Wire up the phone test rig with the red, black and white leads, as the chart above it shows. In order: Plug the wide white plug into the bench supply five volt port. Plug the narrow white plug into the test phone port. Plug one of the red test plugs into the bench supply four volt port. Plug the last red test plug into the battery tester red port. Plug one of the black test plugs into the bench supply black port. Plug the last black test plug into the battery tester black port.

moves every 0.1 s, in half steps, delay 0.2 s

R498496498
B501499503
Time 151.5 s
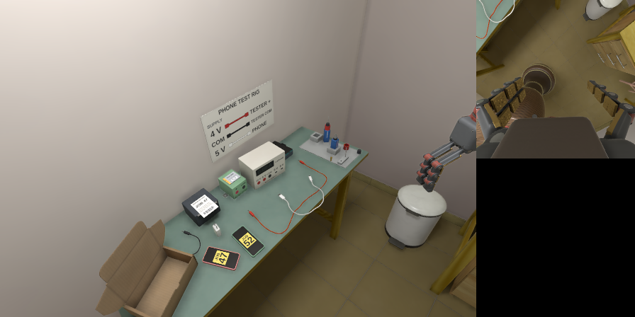C539 R617620358500600501600500507132e565505279

B502495510
B505489519
B507484529
R504500500 B510479539
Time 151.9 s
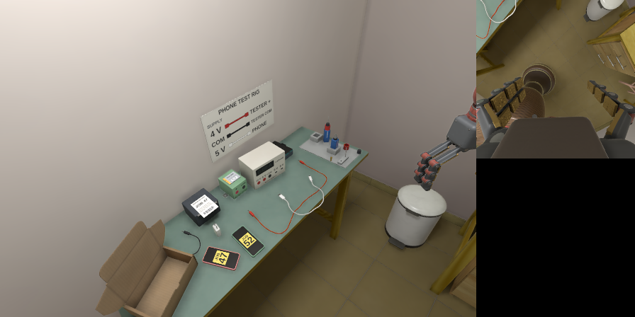C539 R615620360500600501600500509132e565505280

B512475548
B514471555
B516467562
B519464568
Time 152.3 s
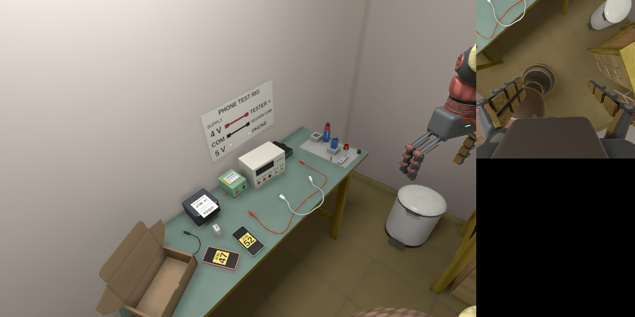C539 R611620372500600501598500522132e570505287

B520462573
B521460577
B521458579
B522457580
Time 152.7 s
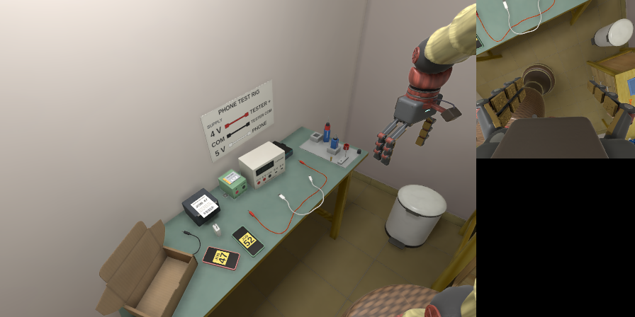C539 R599620392500600500591500542132e577505299

B522458581
B522458580
B521459577
B520461573
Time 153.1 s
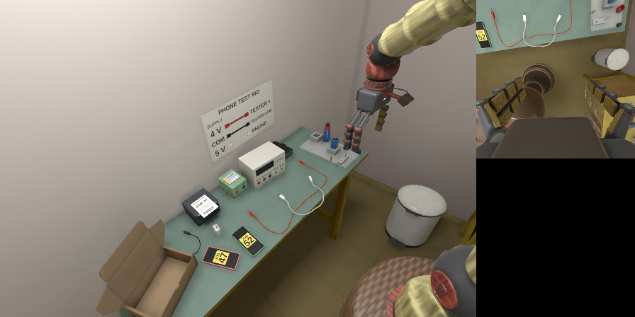C539 R583620409500600500580500560132e582505316

B519464569
B517467563
B515471556
B512475548
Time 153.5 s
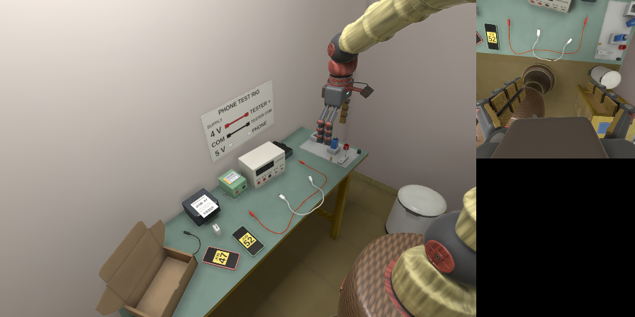C539 R560620424500600500563500578132e582505331

B510479539
B508483530
B505489521
B502494512
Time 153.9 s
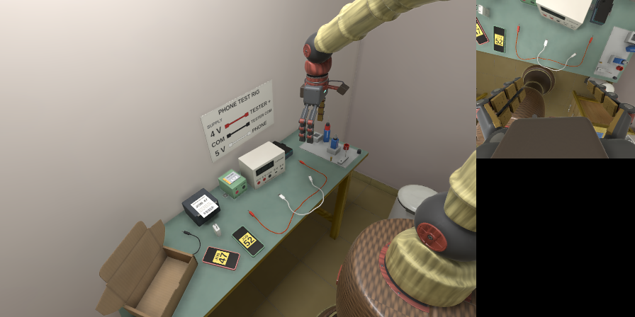C539 R548620429500600500553500585132e581505341

hold
hold
hold
hold
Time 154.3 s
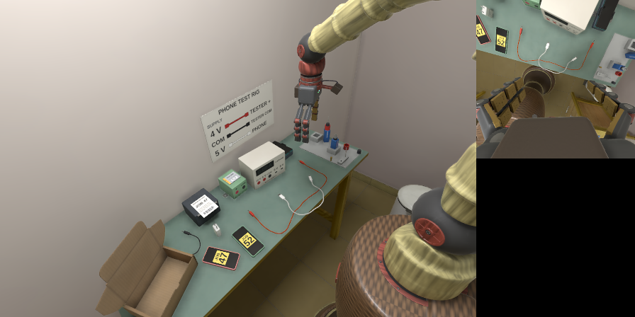C539 R543620431500600500549500587132e580505344

hold
R498506498500502500460
R494518496500504500460
R484546495500508500460
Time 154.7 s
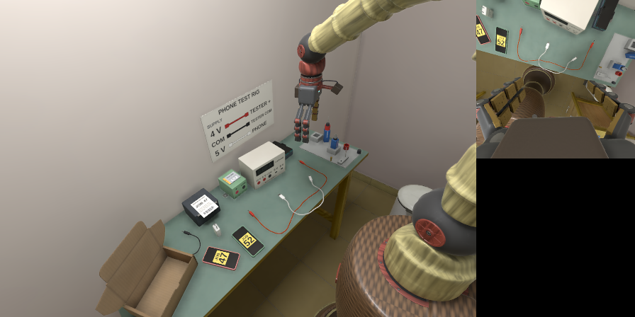C539 R543620431500600500549500587132e580505345

R474576498502514502500
R468598499502518502500
R464606497502520502460
R464608497502520502460
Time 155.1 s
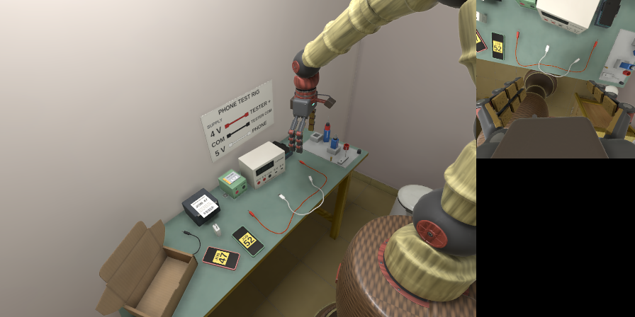C539 R539633431500600501556500583128e577507350

R464608497502520502460
R464608497502520502460
R464608497502520504460
R464608497502520504460
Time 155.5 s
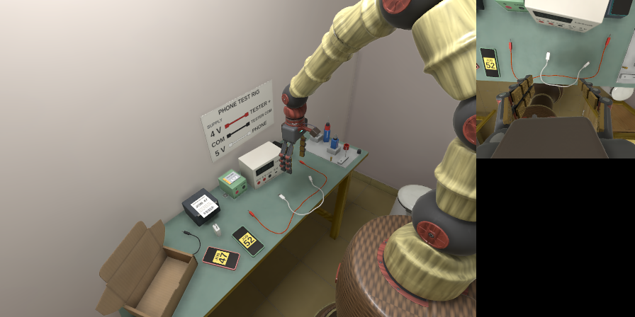C539 R531658431500600501568500573095e568515362

R464606497502520502460
R468596497502518502467
R474582498502516502500
R484562497502510502500
